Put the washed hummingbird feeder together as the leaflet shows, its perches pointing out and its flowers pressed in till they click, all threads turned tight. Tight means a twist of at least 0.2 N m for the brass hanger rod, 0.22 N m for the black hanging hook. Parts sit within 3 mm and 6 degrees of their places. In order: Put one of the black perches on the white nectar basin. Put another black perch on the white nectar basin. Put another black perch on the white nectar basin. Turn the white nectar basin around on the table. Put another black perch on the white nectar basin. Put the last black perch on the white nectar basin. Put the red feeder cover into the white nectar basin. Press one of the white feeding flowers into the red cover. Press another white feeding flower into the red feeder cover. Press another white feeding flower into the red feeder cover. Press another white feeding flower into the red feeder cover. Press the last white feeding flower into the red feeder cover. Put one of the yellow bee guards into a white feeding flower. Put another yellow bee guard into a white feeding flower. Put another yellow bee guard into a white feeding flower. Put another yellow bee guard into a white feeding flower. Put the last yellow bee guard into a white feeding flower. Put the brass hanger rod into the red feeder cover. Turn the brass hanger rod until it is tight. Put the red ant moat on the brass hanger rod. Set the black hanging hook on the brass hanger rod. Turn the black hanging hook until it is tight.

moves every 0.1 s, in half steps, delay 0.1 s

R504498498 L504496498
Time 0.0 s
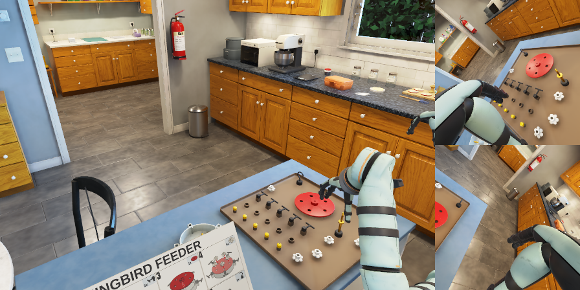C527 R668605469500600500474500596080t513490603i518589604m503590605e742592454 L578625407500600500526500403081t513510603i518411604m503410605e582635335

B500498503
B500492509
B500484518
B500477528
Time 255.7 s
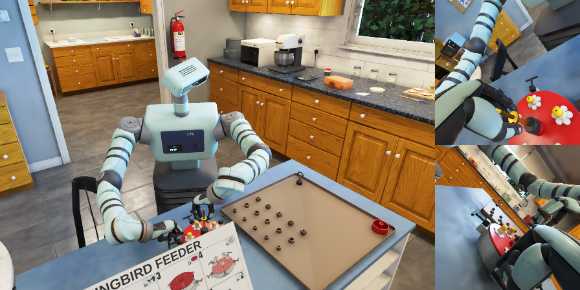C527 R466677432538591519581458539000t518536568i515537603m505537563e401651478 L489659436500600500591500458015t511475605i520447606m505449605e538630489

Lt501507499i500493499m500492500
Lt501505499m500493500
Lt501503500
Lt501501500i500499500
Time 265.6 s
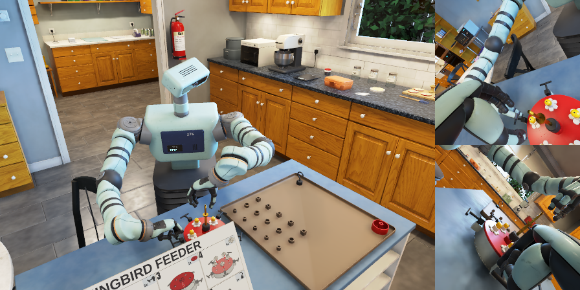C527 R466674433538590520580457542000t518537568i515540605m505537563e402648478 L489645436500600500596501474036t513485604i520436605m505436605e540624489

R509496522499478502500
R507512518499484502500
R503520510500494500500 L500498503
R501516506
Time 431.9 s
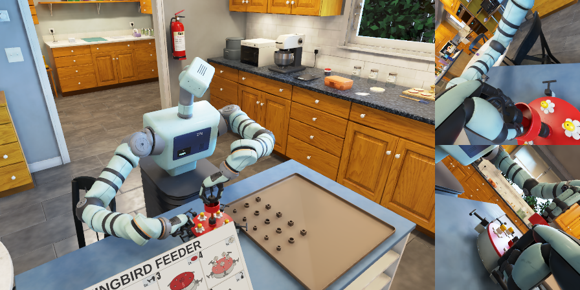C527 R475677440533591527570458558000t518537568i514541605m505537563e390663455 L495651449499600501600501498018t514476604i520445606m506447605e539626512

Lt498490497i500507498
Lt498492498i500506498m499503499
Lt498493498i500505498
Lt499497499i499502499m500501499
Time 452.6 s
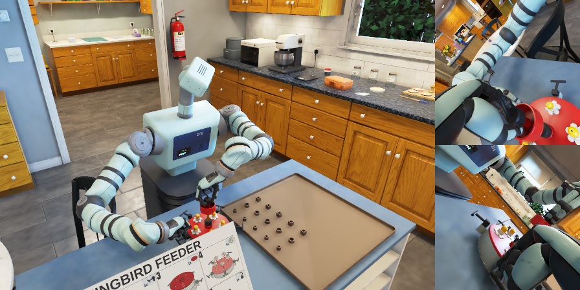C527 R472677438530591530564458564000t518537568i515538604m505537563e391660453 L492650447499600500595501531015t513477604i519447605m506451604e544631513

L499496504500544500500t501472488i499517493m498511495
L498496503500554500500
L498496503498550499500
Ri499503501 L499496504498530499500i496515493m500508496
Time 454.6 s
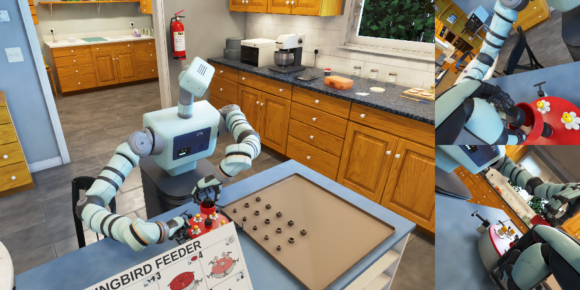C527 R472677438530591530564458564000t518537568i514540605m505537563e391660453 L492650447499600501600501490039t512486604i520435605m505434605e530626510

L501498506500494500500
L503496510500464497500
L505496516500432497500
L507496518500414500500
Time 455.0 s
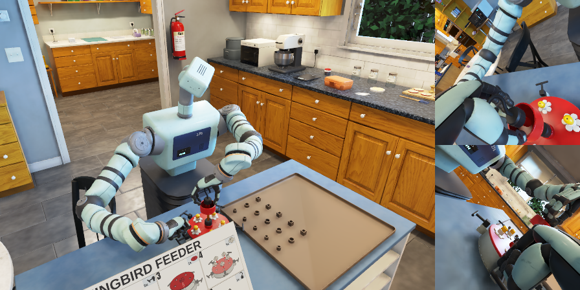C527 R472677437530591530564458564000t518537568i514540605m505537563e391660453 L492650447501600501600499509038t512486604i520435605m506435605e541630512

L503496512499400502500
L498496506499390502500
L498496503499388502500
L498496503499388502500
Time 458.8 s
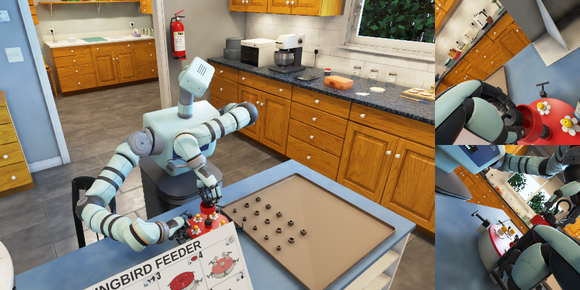C527 R472677438530591530564458564000t518537568i515540604m505537563e392660453 L492650448500600500419500558023t513479605i520443605m506444605e527599515

Lt500501500i500504500m500505500
Li500504500m499500500
Li500505500m500499500
Lt501487497i499504499m500506498
Lt502478493i498508497m500511496
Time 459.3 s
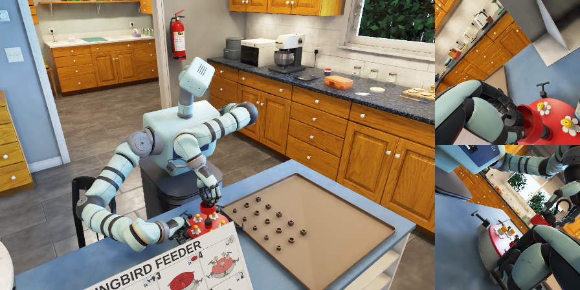C527 R472677438530591530564458564000t518537568i515540604m505537563e392660453 L493650448500600500419500558019t513479604i520447606m506447605e527599515

Lt501484496i498505498m499508497
Lt501483495i499508497m499508496
L502496504500512500500t501480494i499509497m499510496
L502496504500534500500t502479493i498510497
L502496504500550500500m500510496
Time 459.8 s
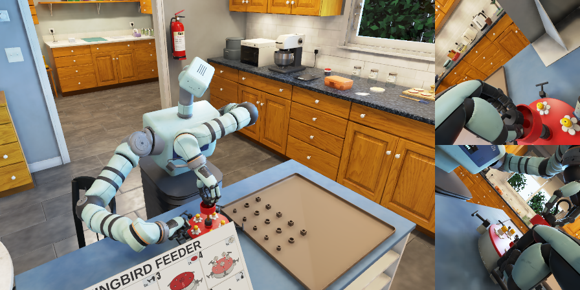C527 R472677437530591530564458564000t518537568i515540604m505537563e392660453 L492650448500600500423500564018t514478604i520447605m505448605e531601515

L503496502500554500500t500479493
L500496503500554500500t499477491i499512495m500511494
L499496504500554500500t497478492m500510495
L499496504500542500500
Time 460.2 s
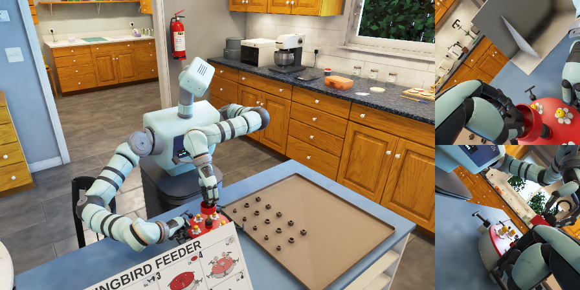C527 R472677438530591530564458564000t518537568i515540604m505537563e391660453 L493650448501600500456500590017t516477604i520446605m505448605e543607516

Lt497476491i498513496m499512495
Lt497473489i497514495m499513494
L499496504500502503500t498471488i497515495m499514494
Ri500501500 Lt498472488i498515494m500514493
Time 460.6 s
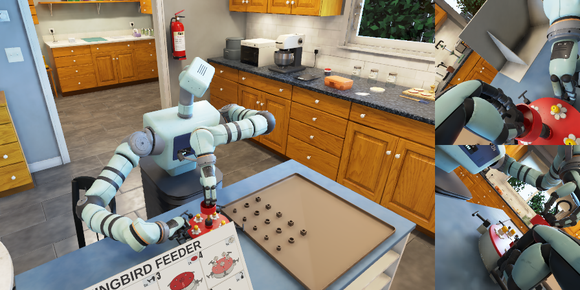C527 R472677437530591530564458564000t518537568i514540604m505537563e391660453 L493650448500600500468500595017t515477604i520447605m504448605e545609517

L502496504500500500500t498472488
Ri500502501
L500496503500516500500
L499496504500544500500
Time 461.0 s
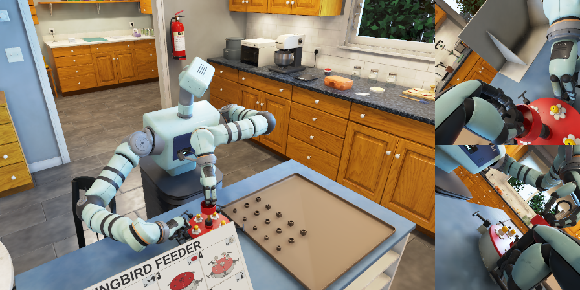C527 R472677438530591530564458564000t518537568i515540605m505537563e391660453 L493650448500600500473500596016t515476604i521447605m504448605e546610517

L501496506500562500500t497472488
Ri499501500 L502496504500568500500
L500496503500570500500
L500496503500568500500e516558502
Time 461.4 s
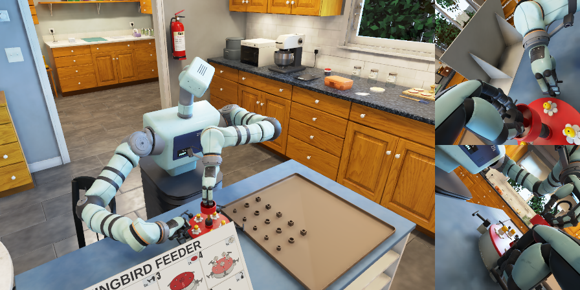C527 R472677438530591530564458564000t518537568i514540605m505537563e391660453 L493650448501600501515499599016t515476604i521447605m504448605e553620518

Ri499503501 L500496503499552502500t496472488
L502496504499526502500
L501496506
Ri500501500
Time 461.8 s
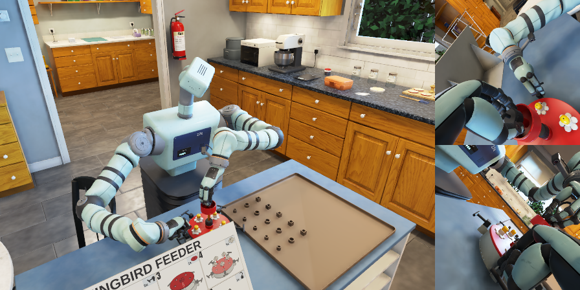C527 R472677437530591530564458564000t518537568i514542605m505537563e391660453 L493650448500600500544500590016t515476604i521447605m504448605e554626519

Lt495472488
hold
Ri499503501
Ri499503501 L499496504500512500500
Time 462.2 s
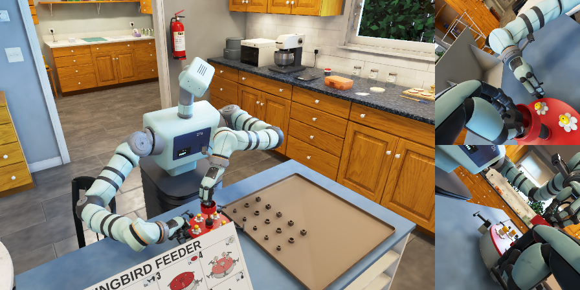C527 R472677438530591530564458564000t518537568i514542605m505537563e391660453 L493650448500600500544500590016t515476604i521447605m504448605e554626519

L499496504500530500500t494472488i497514495
Ri500499500 L499496504500542500500
Ri500498499 L499496504500546500500
L501498506500536500500
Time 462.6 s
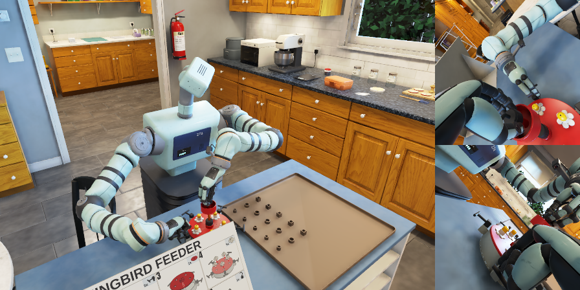C527 R472677438530591530564458564000t518537568i514543605m505537563e391660453 L493650448500600500563500577016t514476604i520447605m504448605e553629518

Ri500497499 L502498504500518500500
Ri499500500 L499496504
Ri500496499 Lt493473488i498515494m501515493
hold
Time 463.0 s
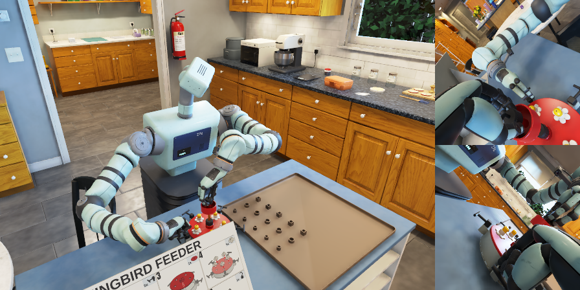C527 R472677438530591530564458564000t518537568i514542605m505537563e391660453 L493650448500600500572500569016t514476604i520447605m504448605e553630518

Ri500497499
Ri500497499 Lt502474489m499511494
Ri500497499
L499496504500510500500
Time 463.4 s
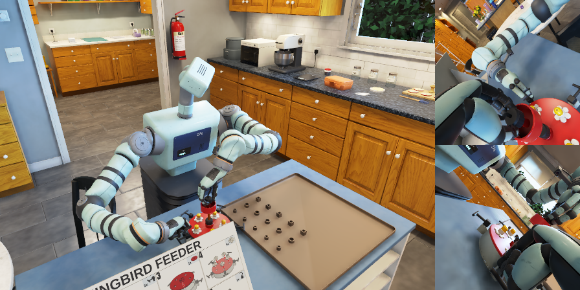C527 R472677438530591530564458564000t518537568i515540604m505537563e391660453 L493650448500600500572500569014t506475603i520447605m505450604e553630518

L499496504500524500500t504474489
L500496503500534500500
L502498504500538500500
Ri500499500 L501498506498530499500
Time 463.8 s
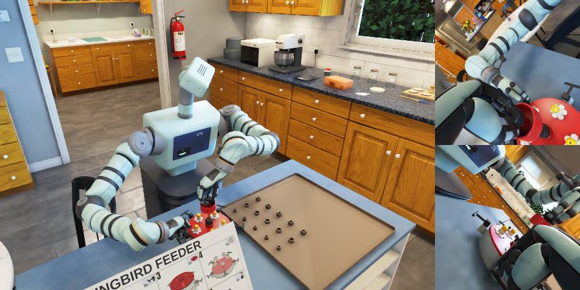C527 R472677437530591530564458564000t518537568i515538604m505537563e391660453 L493650448500600500586500551000t505465600i519451603m505456601e550632516

Ri500501500 Lt509484494i498511497m500507498
R499496504 Lt507492498i500501501m500508498
Lt507490496i500502500m500510496
Lt503508505i502489504m500500502
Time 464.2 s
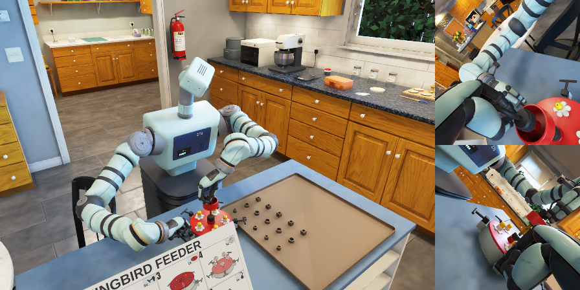C527 R472677438530591530564458564000t518537568i515538604m505537563e391660453 L493650448500600500589500546000t510461600i518459602m506454603e549632516

Lt503505505m499502502
Lm499503501
Lt502499502m500504500
Lt502494498i499504499m500504498
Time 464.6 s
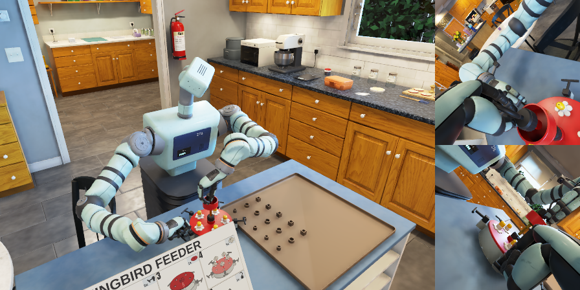C527 R472677437530591530564458564000t518537568i515538604m505537563e391660453 L493650448500600500589500546000t512465604i520449605m506456606e549632516

Lt503483492i498511497m499509495
Lt504474486i498515495m498514492
Lt503476487i498512495m498514492
L502496501t503479489m498512493
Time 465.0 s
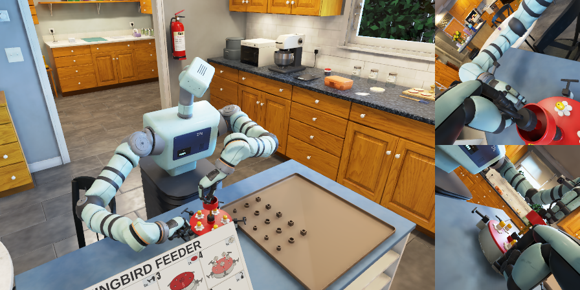C527 R472677438530591530564458564000t518537568i515538604m505537563e391660453 L493650448500600500589500546000t514458602i520455604m505459604e549632516

L502494497t501491494i499505498m499503497
L502488491t500507500i501497500m500493500
L503476490t499516502i501493502m500488502
L502462494t499516502m500489502
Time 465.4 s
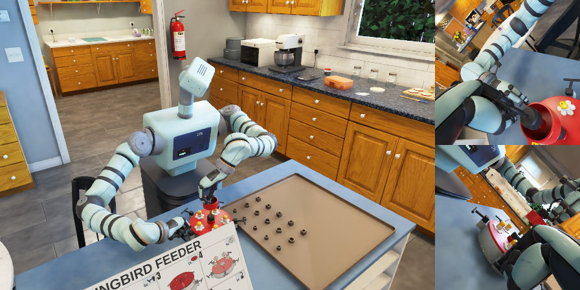C527 R472677437530591530564458564000t518537568i515538604m505537563e391660453 L493648446500600500589500546000t513464602i520451605m505454604e547629515

L503452500t499511502i500495501
L502446504500496500500i500499500m500498500
L500446507500486500500
L501454508500470500500
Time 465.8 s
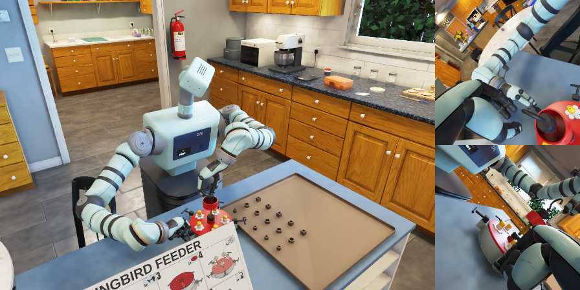C527 R472677437530591530564458564000t518537568i515538604m505537563e391660453 L493637446500600500586500551015t512475604i520447606m505447605e546622515

L503466512499444502500t500499501m501500500
L504478518499420502500
L504490521500402500500t500499500
L502496521500392500500
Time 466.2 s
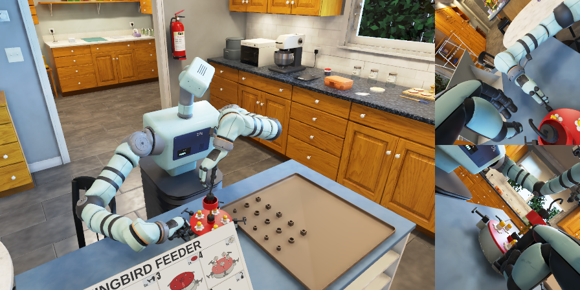C527 R472677438530591530564458564000t518537568i515538604m505537563e391660453 L494633449500600500545500589014t512474605i520447606m506447605e553613520

L502498521500388500500
L503498520500392500500
L504496518499404502500
L504496515499420502500
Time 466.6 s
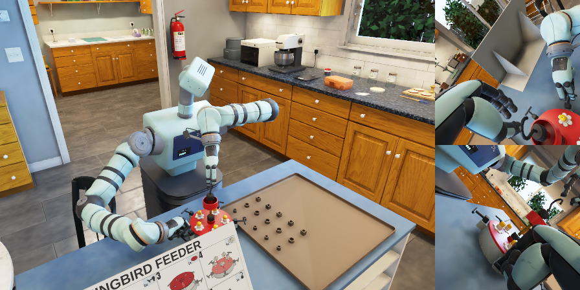C527 R472677438530591530564458564000t518537568i515538604m505537563e391660453 L495633453500600500460500592013t512474604i520447606m506447605e545595523

L503498512500442500500
L501496508501464498500
L500496507500484500500
hold
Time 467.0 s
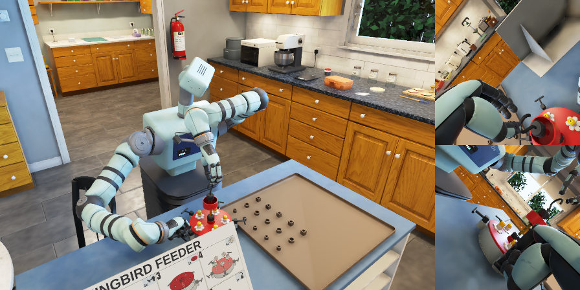C527 R472677437530591530564458564000t518537568i515538604m505537563e391660453 L495633454500600500440500580013t512474604i520447606m506447605e537588523

hold
hold
R502476511500498500500
R504460518500494500500
